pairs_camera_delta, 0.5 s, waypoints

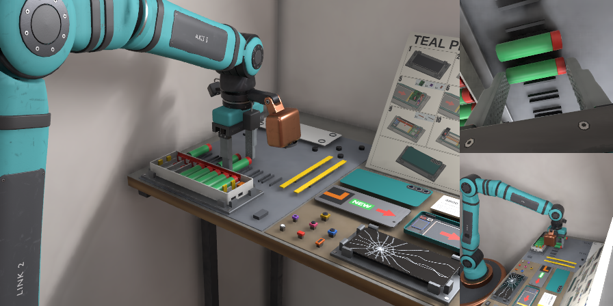R 19 11 1199, 2 91 41, 65 -32 68, 64. Camera 1337, -2 -91 -41

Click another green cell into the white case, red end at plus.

position x=-37 y=-43 z=-33 rotation rx=+0.1 ry=+0.0 rz=+0.0 grip=-9
